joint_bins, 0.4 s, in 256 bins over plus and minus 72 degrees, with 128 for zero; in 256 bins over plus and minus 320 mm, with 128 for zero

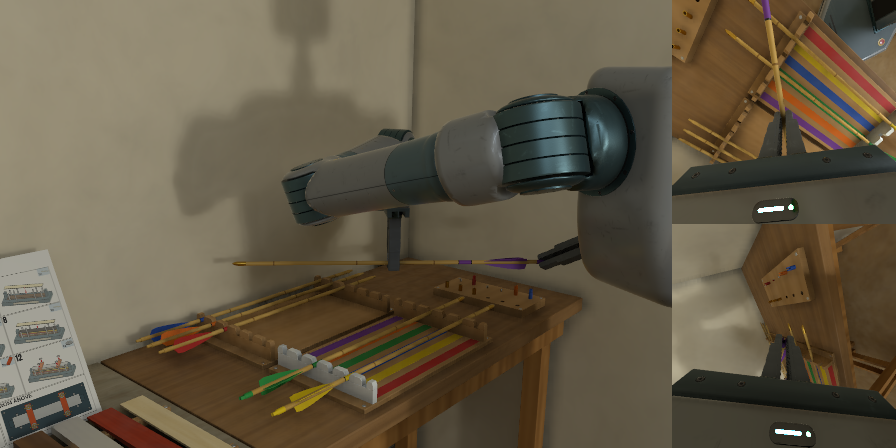R joints 2 3 9 137 33 -86 98, 556 -190 152, 76 41 -51, -63 23 -74, 9. L joints 72 24 -71 84 72 -99 126, 673 126 147, 0 0 -100, -94 34 0, 7. Torso joints 824. Base. Camera -620 803 581, 90 -38 -23, -39 -92 0

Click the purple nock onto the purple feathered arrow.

127 130 131 128 131 128 127 0 128 128 128 128 128 128 128 1 128 128 128 128
